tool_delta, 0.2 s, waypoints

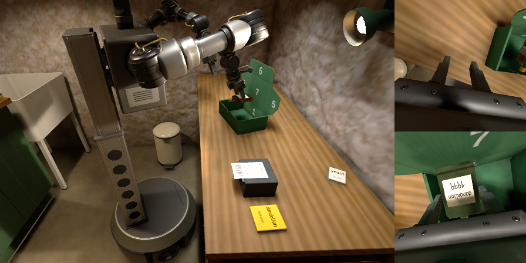R 223 476 1025, 36 93 10, 28 0 -96, 72. L 93 418 1246, 30 95 -9, 28 -17 -95, 40. Base. Camera 598, -1 56 83, 100 2 0

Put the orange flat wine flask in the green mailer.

R501503499500500500497 L500502500500500500500 B500500500
